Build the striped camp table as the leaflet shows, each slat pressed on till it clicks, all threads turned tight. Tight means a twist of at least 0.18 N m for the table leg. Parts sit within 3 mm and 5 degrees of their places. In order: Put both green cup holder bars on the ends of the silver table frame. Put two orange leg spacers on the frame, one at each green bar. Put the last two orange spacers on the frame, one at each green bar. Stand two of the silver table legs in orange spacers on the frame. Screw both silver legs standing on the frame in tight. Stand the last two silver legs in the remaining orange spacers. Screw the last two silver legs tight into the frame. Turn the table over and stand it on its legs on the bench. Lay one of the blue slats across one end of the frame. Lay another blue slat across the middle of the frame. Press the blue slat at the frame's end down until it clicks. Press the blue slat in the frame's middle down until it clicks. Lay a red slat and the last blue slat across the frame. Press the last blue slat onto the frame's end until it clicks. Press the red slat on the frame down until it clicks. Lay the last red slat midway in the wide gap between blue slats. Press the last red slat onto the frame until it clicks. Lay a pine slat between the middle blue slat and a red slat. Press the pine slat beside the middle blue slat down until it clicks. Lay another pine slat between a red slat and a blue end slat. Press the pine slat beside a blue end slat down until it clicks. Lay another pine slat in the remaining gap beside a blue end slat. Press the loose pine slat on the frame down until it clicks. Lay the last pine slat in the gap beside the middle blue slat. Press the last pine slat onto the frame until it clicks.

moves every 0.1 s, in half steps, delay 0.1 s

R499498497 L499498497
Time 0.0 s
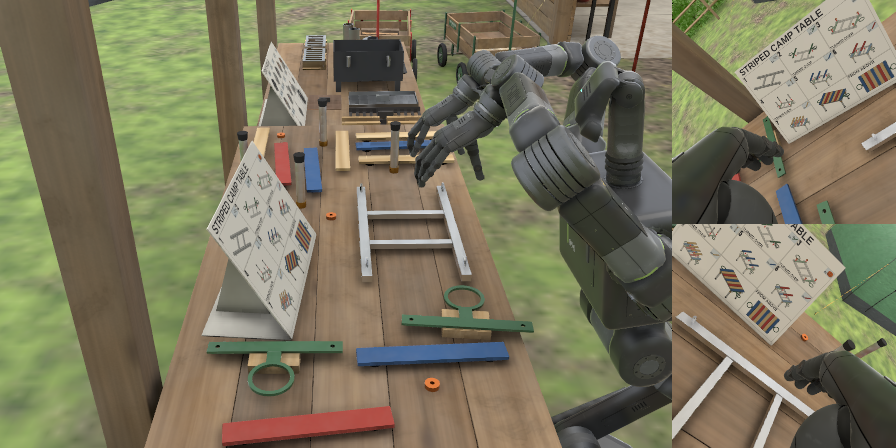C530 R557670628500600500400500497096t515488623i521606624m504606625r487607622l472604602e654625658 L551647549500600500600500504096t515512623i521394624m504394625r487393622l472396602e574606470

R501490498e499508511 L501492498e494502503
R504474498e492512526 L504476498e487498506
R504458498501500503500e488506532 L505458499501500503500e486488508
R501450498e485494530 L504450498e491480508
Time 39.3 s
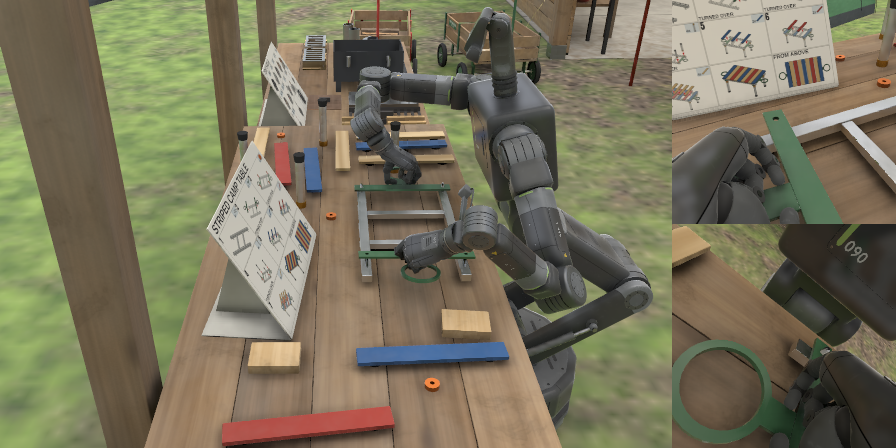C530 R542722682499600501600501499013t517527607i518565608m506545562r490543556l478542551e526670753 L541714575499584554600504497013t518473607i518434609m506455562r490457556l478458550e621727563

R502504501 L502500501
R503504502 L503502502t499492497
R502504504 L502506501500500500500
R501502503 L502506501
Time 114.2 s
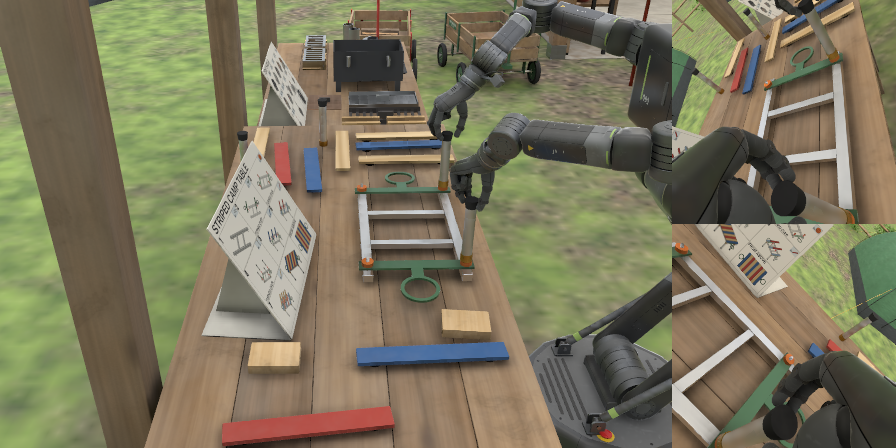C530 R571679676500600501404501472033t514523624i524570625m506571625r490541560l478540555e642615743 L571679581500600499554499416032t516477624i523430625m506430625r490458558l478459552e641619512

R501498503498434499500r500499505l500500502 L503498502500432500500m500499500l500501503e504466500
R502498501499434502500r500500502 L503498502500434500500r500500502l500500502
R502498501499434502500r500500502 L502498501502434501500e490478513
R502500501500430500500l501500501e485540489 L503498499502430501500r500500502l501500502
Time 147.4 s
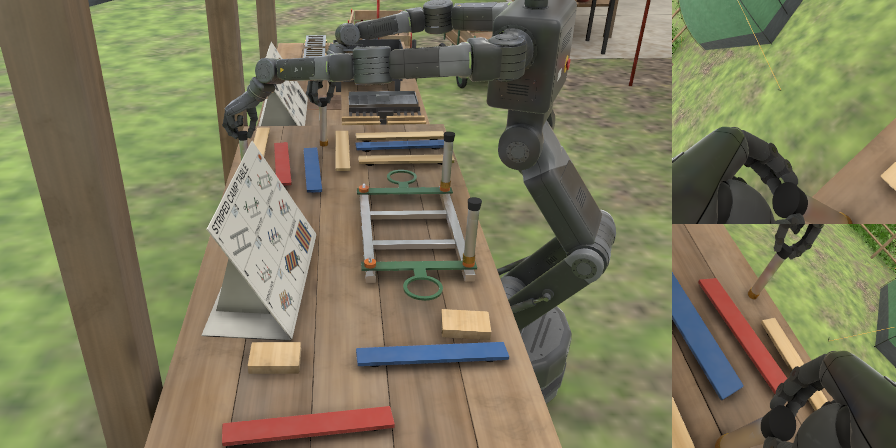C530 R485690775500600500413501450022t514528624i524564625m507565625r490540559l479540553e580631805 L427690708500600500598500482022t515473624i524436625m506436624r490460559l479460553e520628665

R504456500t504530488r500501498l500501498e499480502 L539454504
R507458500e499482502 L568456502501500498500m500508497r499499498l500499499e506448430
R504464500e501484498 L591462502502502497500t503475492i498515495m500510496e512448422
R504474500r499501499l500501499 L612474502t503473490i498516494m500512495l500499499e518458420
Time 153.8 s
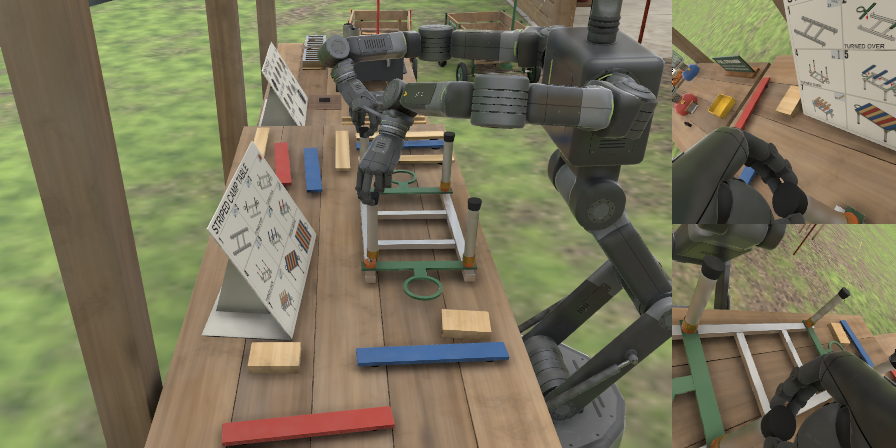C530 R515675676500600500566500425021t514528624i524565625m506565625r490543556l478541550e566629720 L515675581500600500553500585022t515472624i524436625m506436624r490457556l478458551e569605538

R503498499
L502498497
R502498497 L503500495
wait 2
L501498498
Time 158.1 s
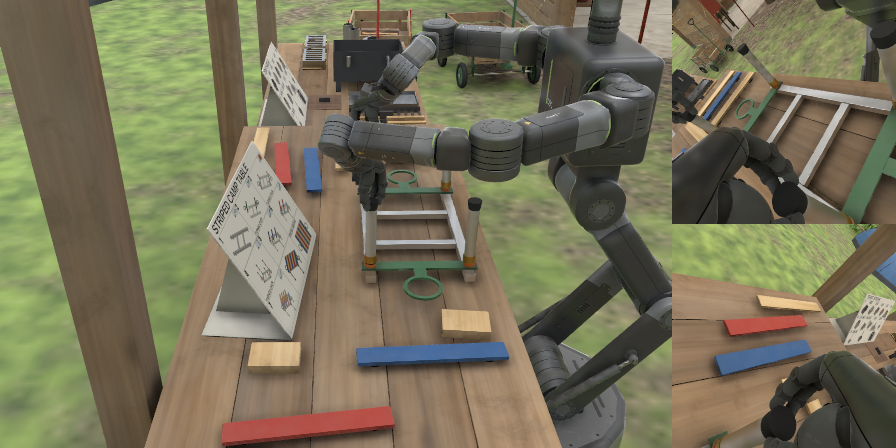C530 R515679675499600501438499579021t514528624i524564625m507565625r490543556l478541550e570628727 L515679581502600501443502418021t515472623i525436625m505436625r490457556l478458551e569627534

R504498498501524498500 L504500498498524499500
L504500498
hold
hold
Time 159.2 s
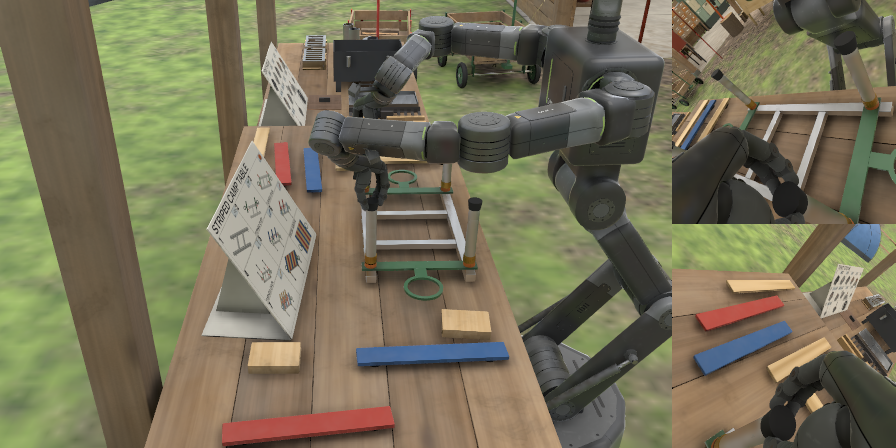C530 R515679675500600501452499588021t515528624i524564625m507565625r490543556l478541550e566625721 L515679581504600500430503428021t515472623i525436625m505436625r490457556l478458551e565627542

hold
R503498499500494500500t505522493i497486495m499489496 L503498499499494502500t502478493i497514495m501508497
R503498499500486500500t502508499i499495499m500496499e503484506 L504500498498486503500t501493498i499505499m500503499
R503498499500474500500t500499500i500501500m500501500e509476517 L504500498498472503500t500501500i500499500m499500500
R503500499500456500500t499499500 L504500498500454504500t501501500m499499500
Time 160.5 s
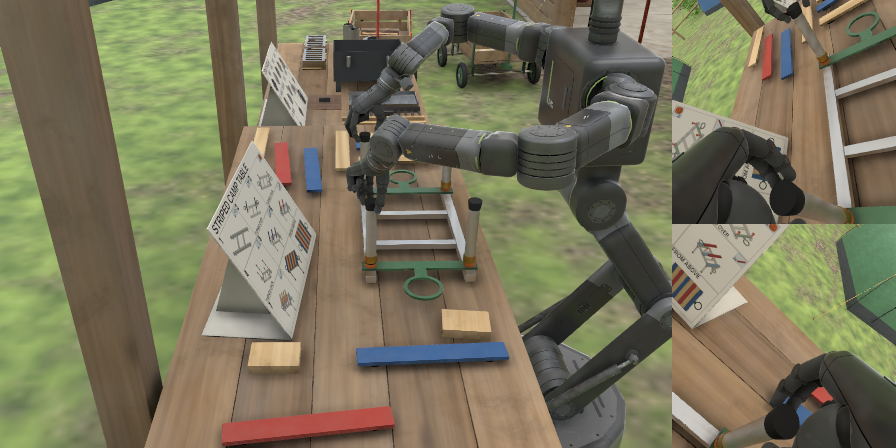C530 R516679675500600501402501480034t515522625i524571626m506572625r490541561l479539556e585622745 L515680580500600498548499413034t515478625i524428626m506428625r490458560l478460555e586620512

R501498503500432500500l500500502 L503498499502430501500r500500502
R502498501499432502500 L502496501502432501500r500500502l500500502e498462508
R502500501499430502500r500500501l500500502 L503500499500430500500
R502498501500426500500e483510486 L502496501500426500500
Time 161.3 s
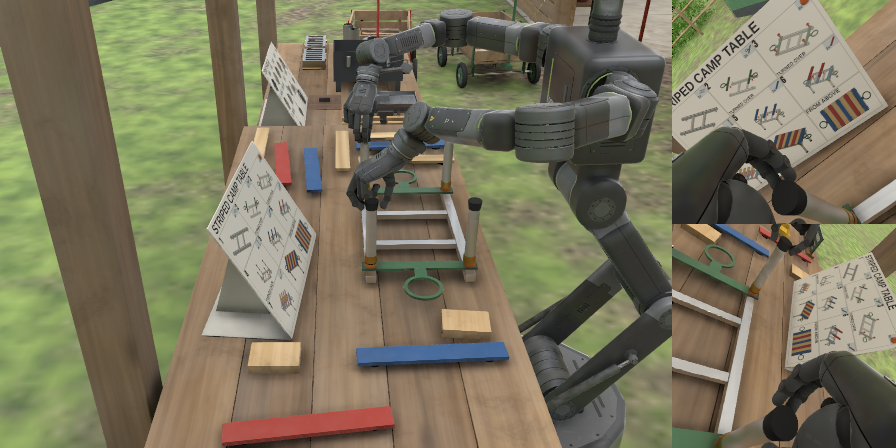C530 R515679676500600501474501404034t515522625i523571626m506571625r490540566l478539559e582626743 L515679580499600499600501503034t515478625i524429626m506429625r490459566l478461560e582611517

R503496499500392500500 L503498499500392500500
R501496498500402500500 L502496501500402500500e449502577
R504500498500424500500 L503500502500422500500
R504496498500450500500 L504498500500450500500
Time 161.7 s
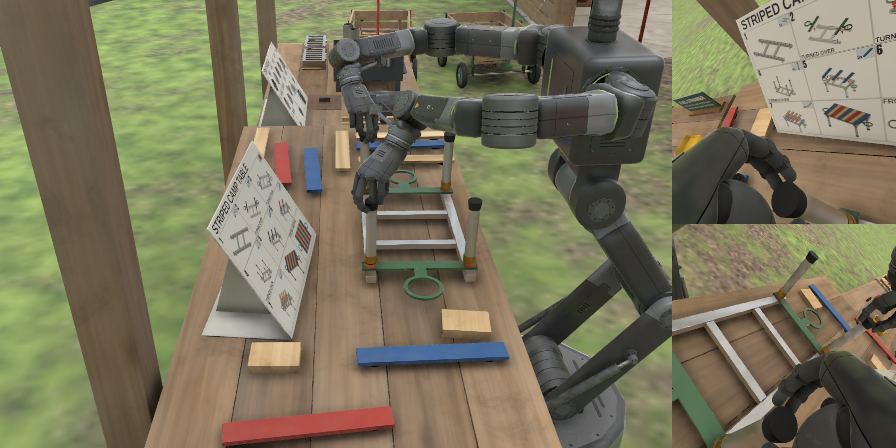C530 R515679676500600500546500411034t515522625i523571626m506571625r490540566l478539559e570628727 L515679580499600500571501570034t515478625i524429626m506429625r490460566l478461560e571611531

R504498500503478499500 L505500499500478500500
hold
R503498499502500501500
hold
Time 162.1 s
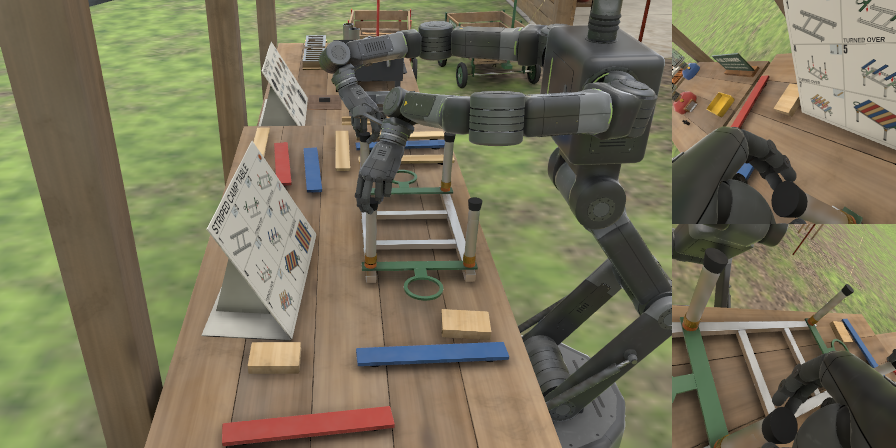C530 R515679676500600500565500424034t515522625i523571626m506571625r490540566l478539559e567628721 L515679580499600499553501585034t515478625i524429626m506429625r490460566l478461560e569612536

R503498499500504500500t500506500i500493500m500494500 L500498500500504500500t500494500i500507500m500505501
R502498501500508500500t500512500i500488500m500488500 L500498500500508500500t500488500i500512500m500511501
R502498501500512500500t500506499i500497499m500498499 L503498499500512500500t500489500i500507500m500511500
R503498499500514500500t501513496i499496498m500496497r500500498l501500498 L504498498500514500500t500500499i499502499
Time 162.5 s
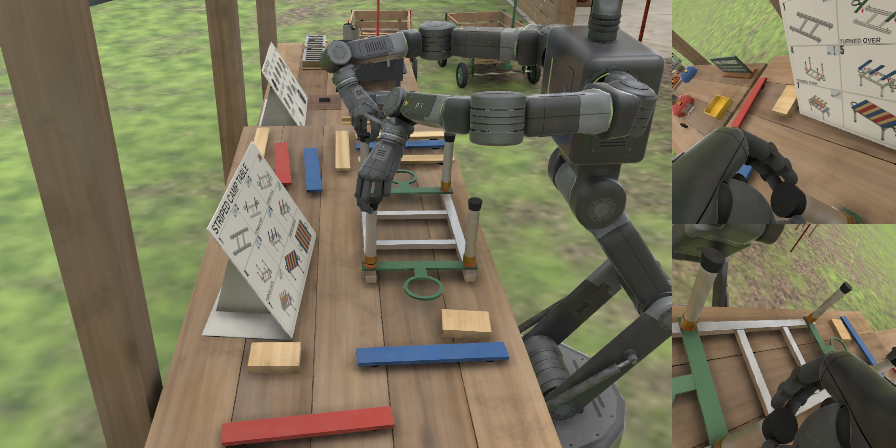C530 R515679676500600500563500422025t515526625i524565626m506566626r490540566l478539559e567628721 L515679581499600499555501583024t515474625i524435626m506434626r490460566l478461560e569612536

R503498499500524500500t503525491i498492496m499491495r500500497 L503498499500524500500t501487496i498508497m500505497r500500499l501500499e510494483
R504498498500540500500t504529488i498488495m499487494l501501497 L503498499500540500500t502476492i498514496m500510495r500500497l501500497
R504496498499564502500r500500497 L503496499500564500500t501475492m500509495
R504496498501588503500t504529489i499486495m500485494r500500497l501500498e549496572 L501496498503588499500i498513496r500500497l501500497e547496435
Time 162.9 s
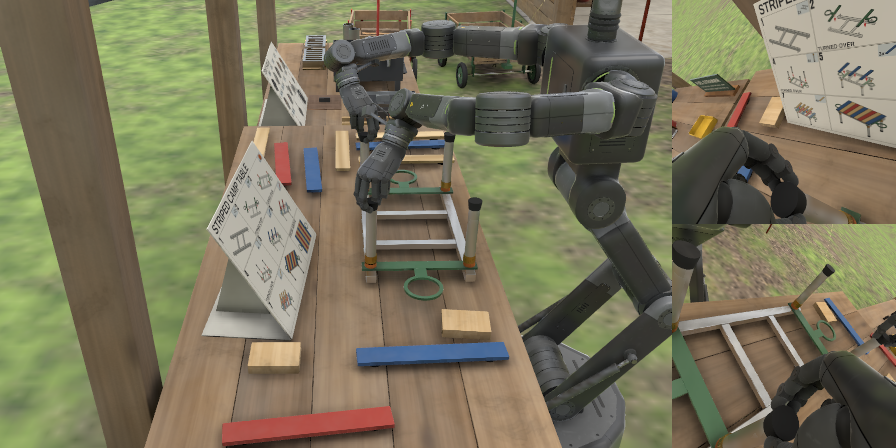C530 R515680676501600500547500412021t514529624i523565625m506566624r490540563l479539557e570628727 L515680580499600499570501571021t515473625i524436626m506437626r490460565l479461559e571611532

R502496497499602502500r500500497l500500498 L501496498503602499500r500500497l501500497
R502496497499606502500i498486496r500500497l500500498e557478565 L501496498502606501500r500500497e558504432
R501496498497598501500e547462547 L501496498502598501500t503472490i497515495m499512495r500500497l500500498
R501496498497582501500r500501497l500501498 L501496498502584501500t503469488i497516494m499514494r500500497l500500498
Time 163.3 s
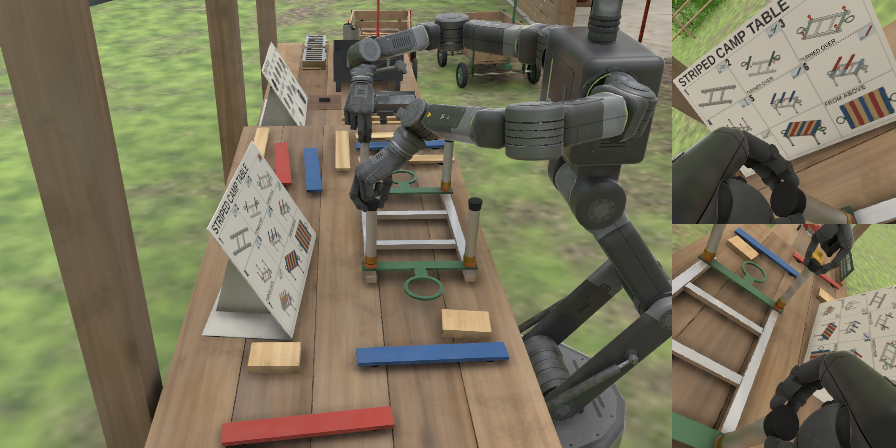C530 R515680676500600501478501403021t514529624i524564624m507566624r490540560l479540554e582626742 L515680580500600500600500508021t515472625i525437626m506436625r490460561l479461555e582611517

R501496498500574500500 L500498500502574501500t504468487i497517494l500500498e524494479
R500496500500570500500 L500498500500568500500r500499498l500499498
R502496501500566500500t505529489r499501499l500501498e503470502 L500496500500566500500e504500498
R500496500500566500500 L498496499502564501500t503470488m500513494r500499499l500499499e497526498
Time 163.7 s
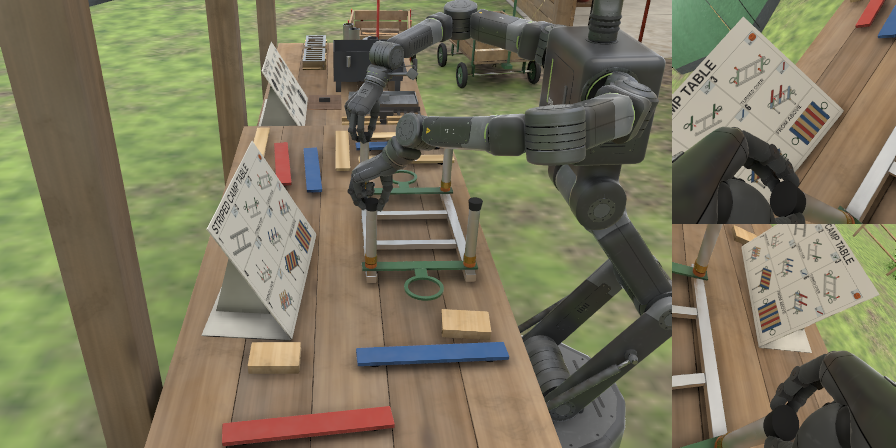C530 R515680675500600500428500430021t514529624i524564625m507566625r490541557l479541552e587620747 L515680580500600501588500452020t515472624i525437626m505437625r491460558l479460553e587611512

R500496500500566500500 L500496500502564501500t502477492i497513496m500509496r499499499l500499499e493552496
R501496498499568502500r500501499 L502496501500568500500t502474491i497515495m500511495
R502496501499574502500e474496476 L502496501500576500500t502471489i497516494m500512495r500499499l500499499
R502496501500580500500 L502496501500582500500t503468487i497518493m500514494r500499499
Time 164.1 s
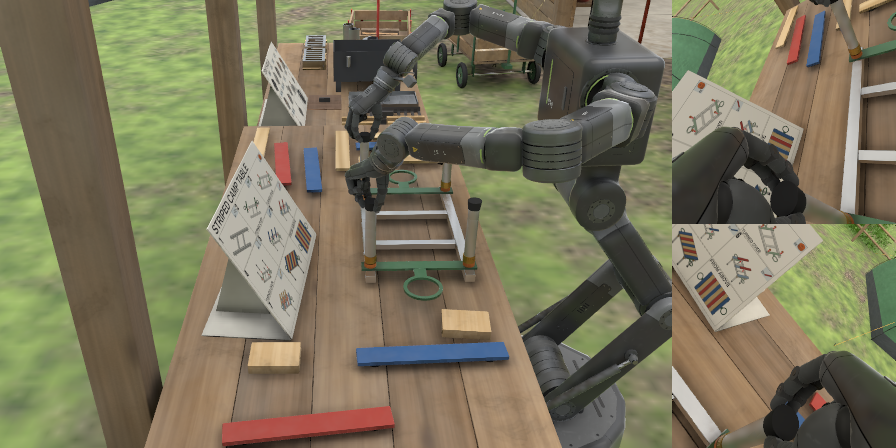C530 R515680675500600500404500472021t515529624i524564625m507566625r490542557l478542551e585616745 L515680580501600501555501416020t515472624i524436626m506437625r490459557l478459551e586619512

R500496500500594500500e448490445 L502496501502594501500t501476492i497514495m500510496
R500496500500604500500 L503498502502604501500t502474491i497515495m500511495r500498499
R502496501500610500500 L503496502500610500500t502475491i497514495m500510495
R502496501500604500500e446502421 L503496502500604500500t502472490i497516495m500512495e440504601
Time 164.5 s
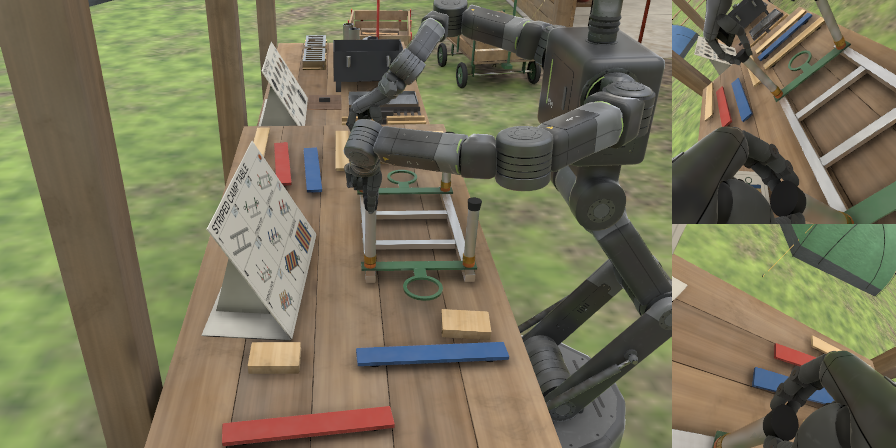C530 R515680675500600500408500539021t515529624i524565625m507565625r490542556l478542551e576615735 L514680581502600502490502401020t515472624i524437626m506437625r490458556l478458551e576626522

R503496502500584500500 L505496503500584500500t503470488i497517494m499513494
R503496502500560500500 L505496503499560502500t503468488i497518494m499514494
R504496500500532500500 L505496503497532501500i497518493
L504496500
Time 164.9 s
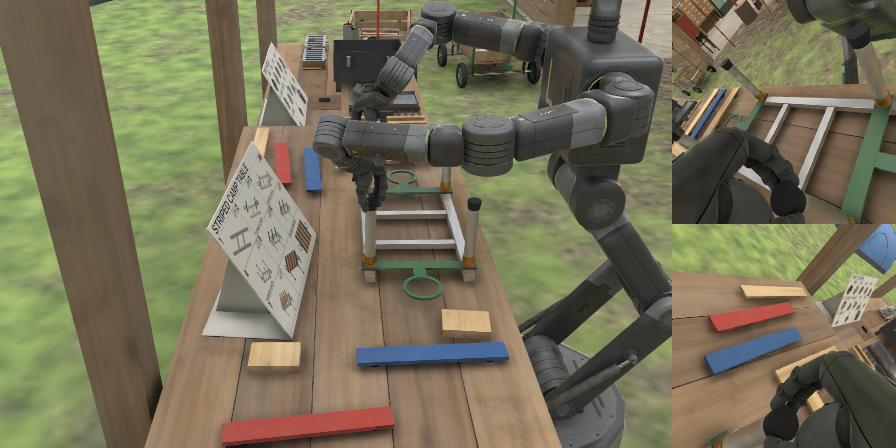C530 R515680676499600500448500585021t515529624i524564625m507566625r490542556l478542551e567616722 L514680581502600502433503425020t515472624i525437626m506437625r490457556l478458551e566627540

hold
Lt502472490i496515495m500512495
Lt502477492i497513496m500509496
Rt504528490m499486495r500501500 Lt502478493i497512496
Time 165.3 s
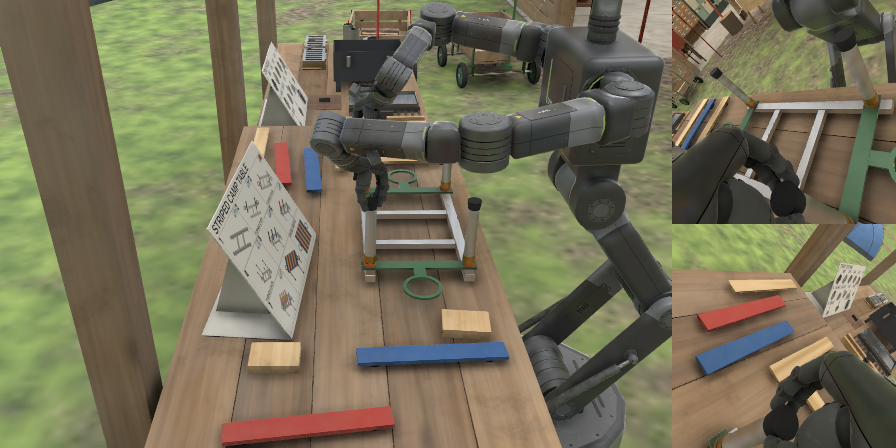C530 R515679676499600500452500588021t515529624i524565625m507566625r490542556l478542551e567616721 L515680581502600500430502428020t514472624i524437626m506437625r490457556l478458551e565626541

R502496501500496500500t502514496i499493498m499493497 L503496499500496500500t501489497i499506498m500505498
R502496501500490500500t500499500i499500500m500499500r500499500 L504496500500492500500t501500500i500501500m500501500
R503496502500480500500i500501500m500501500r500499500 L504496500499480502500t500501500i500499500m500499500
R503496502500466500500t500499500i500502500m501502500 L503496499499464502500t500501500i500498500m500499500
R504496500501440498500t499499500i500502500m500502500e526490543 L504496498499438502500t501501500i500498500m500498500e532494436
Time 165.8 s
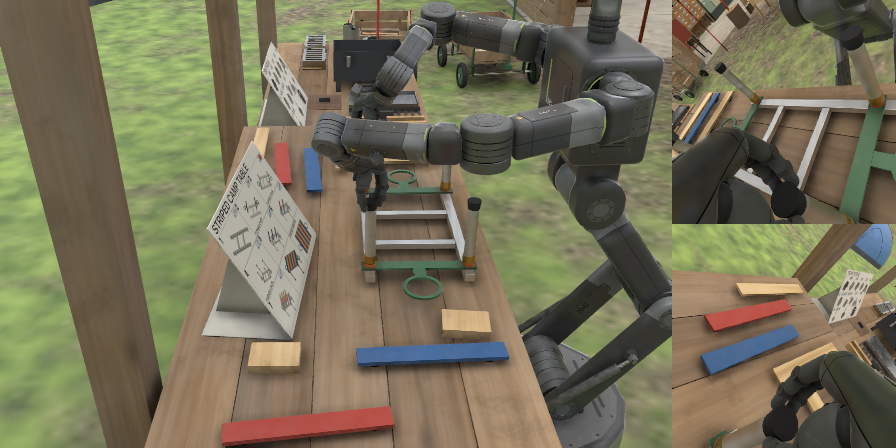C530 R515679676499600500445500583025t516527624i524566625m506566625r490542556l478542551e567616722 L515680581502600500436501423024t514475625i525436626m506435626r490457556l478458551e567627539

R502498501501410498500t499497500i500503500m500503500 L503498499498410503500t501502500i500497500m500497500
R502498501498394499500m500503500 L503498499498394503500t501505499i500494499m500494499r500501502l500501501
R503498502498392499500t500497500i500501500m500501500r500500501l500499501e559500573 L503496499501392503500t500503499i499495499r500502506l501502506e563478418
R501498503500400500500m500501500r500500503l500499504 L502496501501400503500t500501500m500498500r500502504l500501504
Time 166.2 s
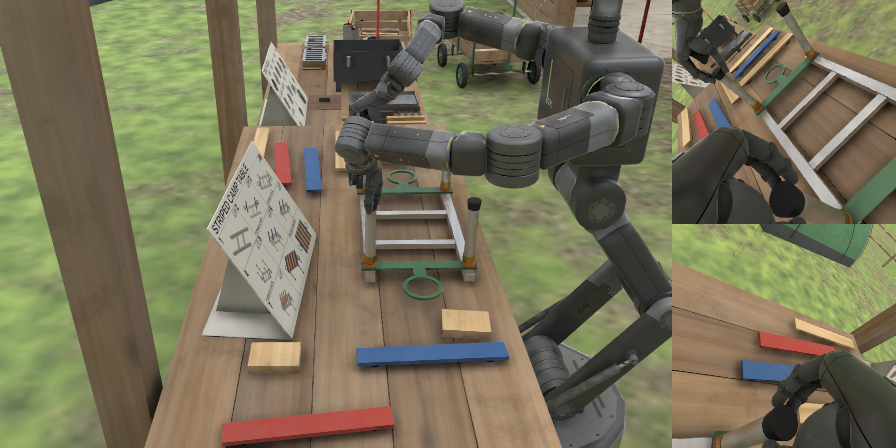C530 R515679676501600500407501538030t515524624i524569625m507570625r490542556l478542551e576615735 L515680581501600499490499400030t515477625i525432626m506431626r490457556l478459551e576625522

R499496502499414502500i500501500r500499503l500499503e542492540 L502496501501414503500r500503504l500501503e539458460
R500500500498424499500r500499507l501498505 L500500500502422501500t500499500r500502504l501502503
R502498501498428499500l500500503 L501498498500428500500i500501500
R502498501498432499500l500500503 L503496499500432500500t500499500
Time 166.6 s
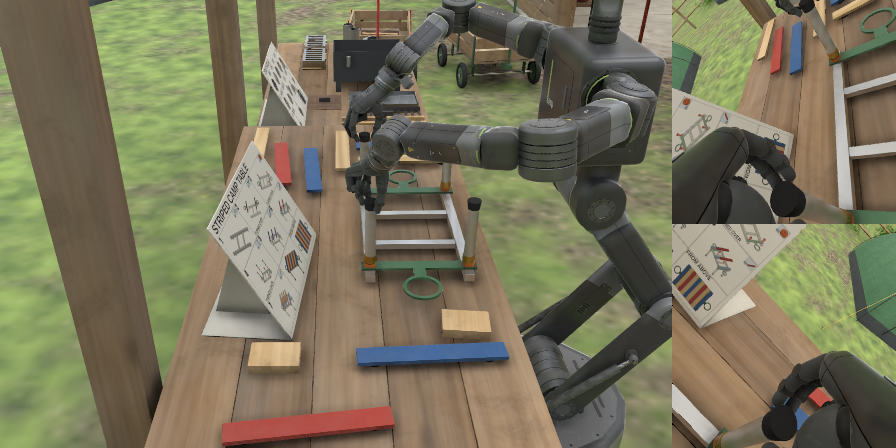C530 R515679676501600501404501472033t515523624i524570625m507571625r490541560l478540555e585614744 L515680581500600499555499416034t515478624i524429625m506429626r491461562l478461556e586617512

R502498501497434501500r500500502l500500502 L503496502502434501500r500499502l500500501e505478499
R502498501499434502500r500500502 L503498502502432501500
R500496500499430502500l501500501e493538496 L503498499500430500500l500499501
R503498499500428500500l501500501e482556487 L500498500500428500500
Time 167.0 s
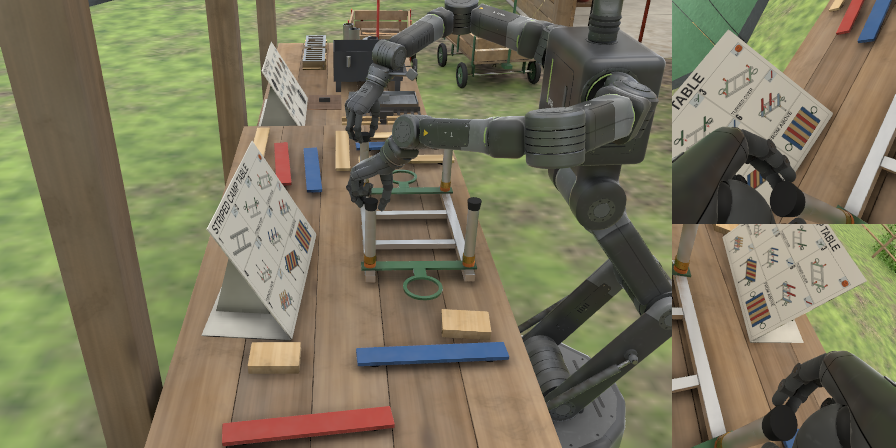C530 R515679676500600500430501429033t515523624i524571625m507571625r490541565l478539558e587616746 L515679581500600500588500453033t515477624i524430625m506429626r491460565l479462558e587612512

R503500499500422500500 L499496502499422502500l500499501
R502500501500412500500 L500496500499410502500
R503498499500398500500 L501498498500398500500
R501496498500392500500 L500498500500392500500
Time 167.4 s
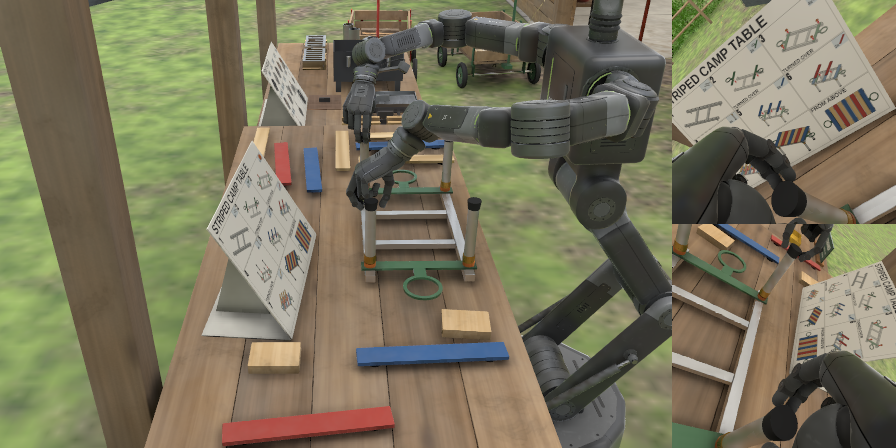C530 R515679676501600501481501402033t515523624i524571625m507571625r490541566l479539559e581626741 L515679581500600500599500511033t515477624i524430625m506429626r491460566l479461559e581610518

R501498498500394500500e435504412 L502498501500394500500e444500581
R504496498500410500500 L504498500500410500500
R503494499500434500500 L504498498498434499500
R504494500500464500500 L505496499498464499500
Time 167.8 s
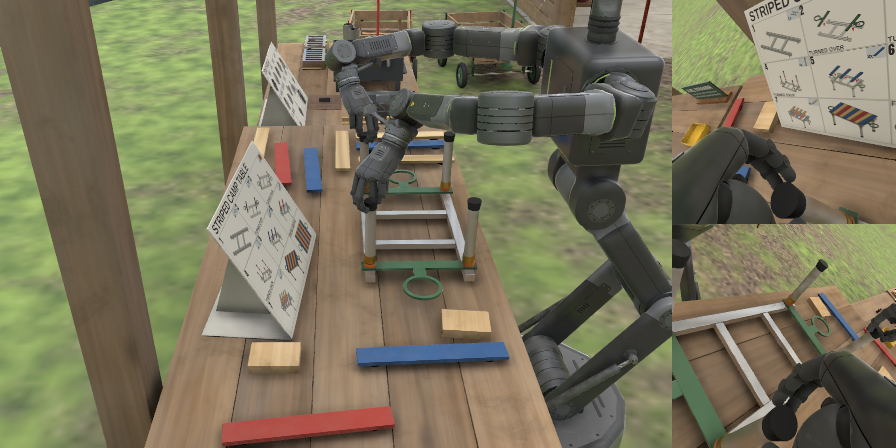C530 R515679676501600500552499415033t515523624i524571625m507571625r490541566l479539559e569628725 L514679581499600500566500575033t515477624i524430625m506429626r491460566l479461560e570611533

L504498500
hold
hold
hold
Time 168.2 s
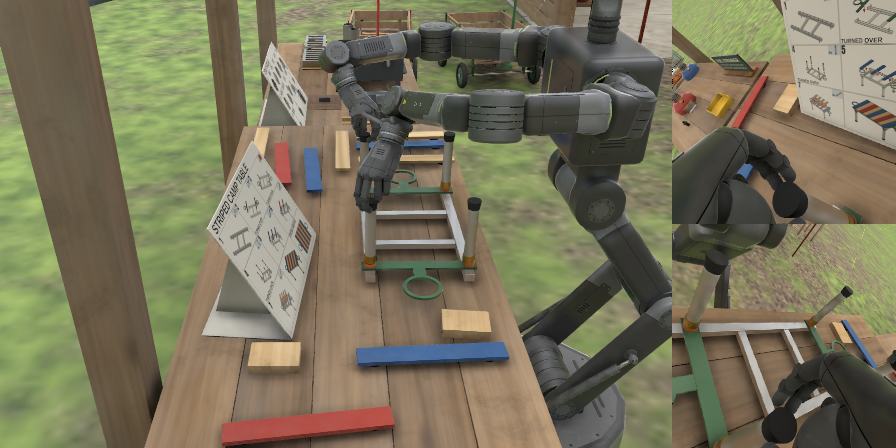C530 R515679676501600499565499424033t515523624i524571625m507571625r490541566l479539559e566628721 L515679581500600499553501585033t515477624i524430625m506429626r491460566l479461560e568612537

hold
R501498498502500501500
R500498500
hold
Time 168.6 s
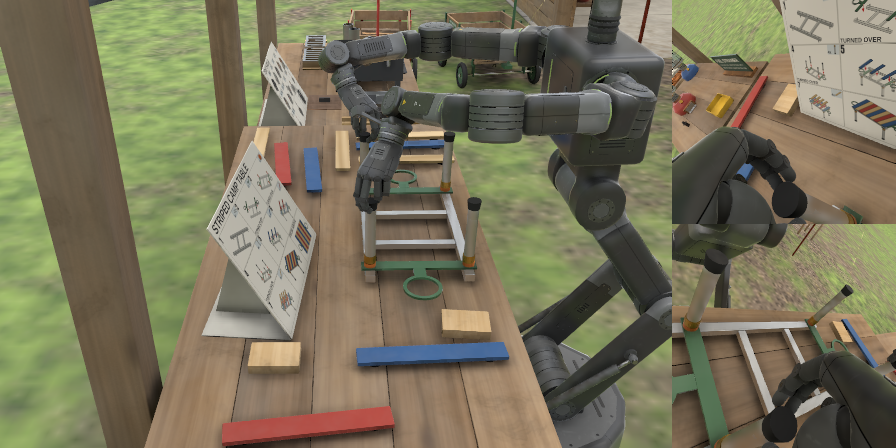C530 R515679676501600500565499424033t515523624i524571625m507571625r490541566l479539559e566628720 L515679581500600499554501584033t515477624i524430625m506429626r491460566l479461560e568612537

hold
L500498500
hold
R503498499500504500500t500505500i500495500m500495500 L503500499502502501500t500495500i500505500m500506499
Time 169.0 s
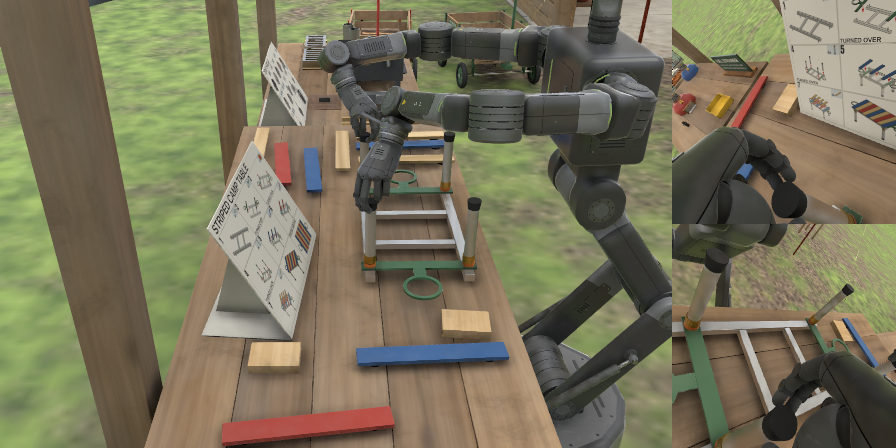C530 R515679676501600500565500424033t515523624i524571625m507571625r490541566l479539559e566628720 L514679581500600499554501584033t515477624i524430625m506429626r491460566l479461560e568612537

R503498499500508500500t500511500i500489500m500489500 L503498499502508501500t500489500i500510500m500512499
R503498499500512500500t500509500i500491500m500492500 L503498499500512500500t500496500i500504500m500503500
R503498499500514500500t501507498i499498499m499498498r500500499 L503496499500514500500t501491497i499502499m500503498r500500499l500500499
R502498501500524500500t502519494i498494497m499493496r500500497l500500498e513498521 L503498499500524500500t502479493i498507497m499508496r500500497l500500497
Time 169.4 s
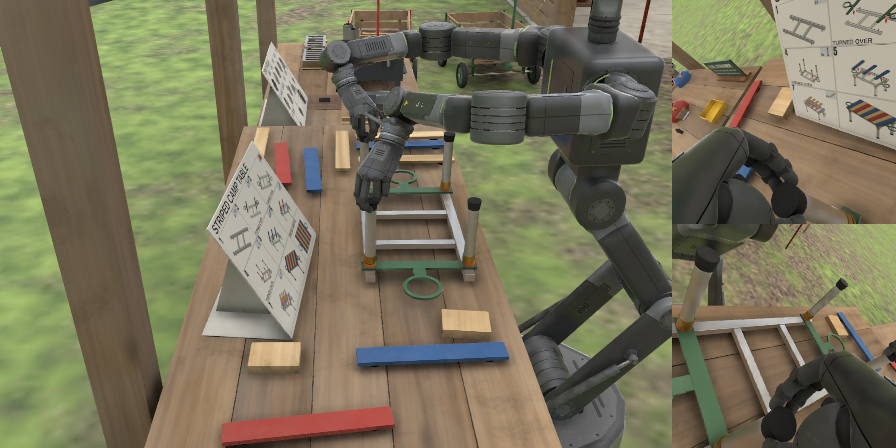C530 R515679676501600500560500420024t515527625i524565626m507566626r490541566l479539559e567628722 L515679581500600500559500581024t515474625i524434626m506434626r491460566l479461559e569612536

R502498501500540500500t504529488i498489495m499488493 L501498498500540500500t502470488i498513495m499514493l501500497
R503498499499564502500i498487495r500500497l501500497 L501496498500564500500r500500497e529492454
R505496499499588502500t504528489i498484495m500484494r500500497e553496576 L502496497502588501500t501471489i498514495m500514494r500500497l501499498
R505496499500602500500r500500497l501501498 L504496498501602503500i498514496l500500498
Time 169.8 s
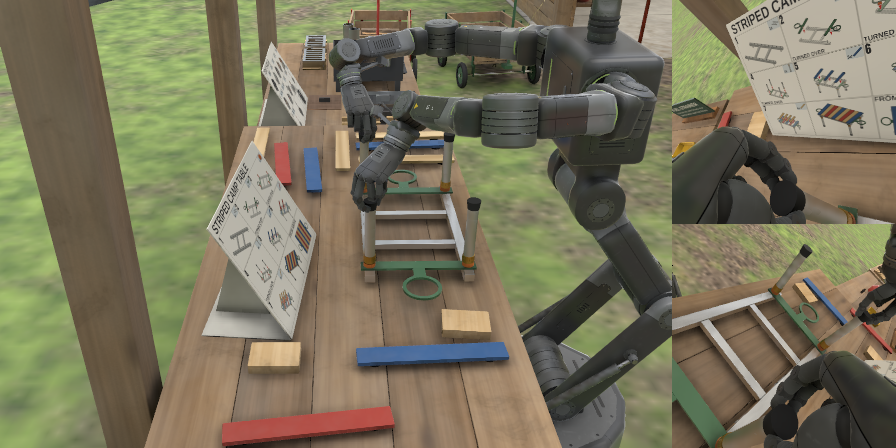C530 R515679676501600500526500403021t515530623i524565625m506566624r490541563l479540556e572628730 L515680581500600500585500553021t516471624i524435625m505435624r491460562l479461556e573611529

R505496499500604500500r500500497l500500498e559478566 L503496499501604503500r499500497l500500498e554506434
R505496499499598502500t504529489m499485494r500500497l500500498e551464552 L501496498502598501500r499500497l500500498
R505496499499584502500 L502496497502584501500e536494465
R503498499500576500500i497486496r500501497l500501498 L501496498502576501500r500499498l500499498
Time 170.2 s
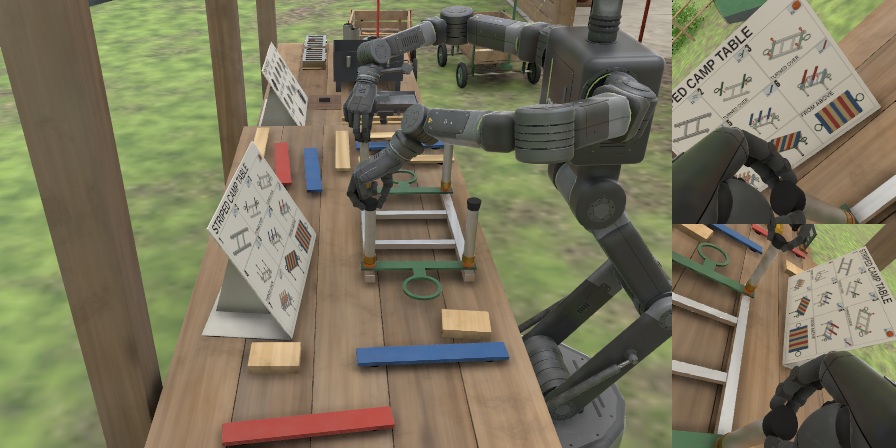C530 R515679676500600500454500411021t514529624i524565625m507566625r490541559l479540554e584623744 L515680581500600500598500482021t516471624i523434625m506435625r490460559l479460554e584611515

R503496499500572500500 L501496498502572501500
R503496499500568500500e504470500 L501496498502566501500e507508492
R504498498500564500500i498485495r499501499l500501499 L501496498500564500500t500472489r500499499l500499499
R504498498500564500500 L500496500499564502500e493548496
